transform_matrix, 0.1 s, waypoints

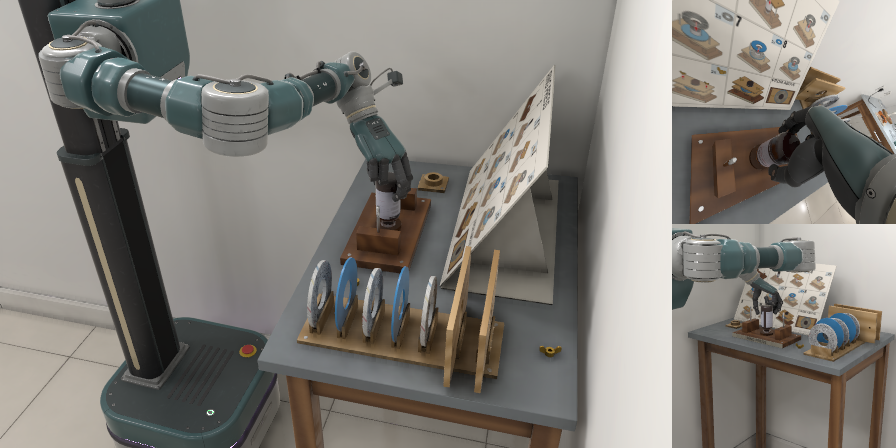R 558 18 890, 0 -1 -100, 80 -60 1, 51, tips 15 13 124, 24 79 125, 6 80 125, -10 39 64, -21 39 58. Base. Camera 842 -1023 1540, -29 77 -56, 95 32 -5
matrix: 0.603 0.798 0.003 0.558 0.798 -0.603 -0.006 0.018 -0.003 0.006 -1.000 0.890; gripper: 0.051; thumb: 0.015 0.013 0.124; index: 0.024 0.079 0.125; middle: 0.006 0.080 0.125; ring: -0.010 0.039 0.064; little: -0.021 0.039 0.058
base: 0.000 0.000 0.000

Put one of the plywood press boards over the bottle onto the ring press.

matrix: 0.606 0.796 0.004 0.558 0.796 -0.605 -0.006 0.018 -0.002 0.007 -1.000 0.899; middle: 0.006 0.081 0.125; ring: -0.010 0.039 0.066; little: -0.022 0.039 0.059
base: 0.000 -0.001 -0.001
